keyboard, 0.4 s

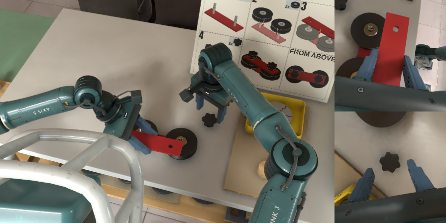R 88 861 642, -1 100 1, -74 -1 67, 60. L -76 843 538, 62 76 -17, -28 1 -96, 44. Camera 922, -3 80 60, 100 3 0

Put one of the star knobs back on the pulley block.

R> d1 f12 w1 x4 L> d8 f3 w11 x9
